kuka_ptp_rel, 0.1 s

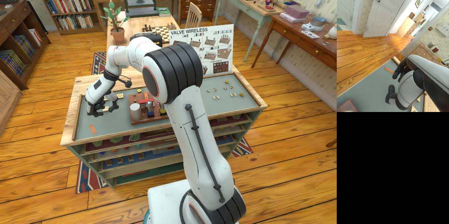R joints -20 31 87 20 79 -129, 561 329 67, -1 2 -100, -30 95 2, 11, tips 25 43 155, 25 90 157, 9 62 105, -14 57 93, -30 56 85. Torso joints 461. Base. Camera 16 140 673, 62 -14 -77, -23 -97 0

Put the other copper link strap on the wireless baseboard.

PTP_REL {A1 -2.07, A2 0.77, A3 -0.23, A4 0.85, A5 -1.02, A6 0.57}
GRIP(11.4)
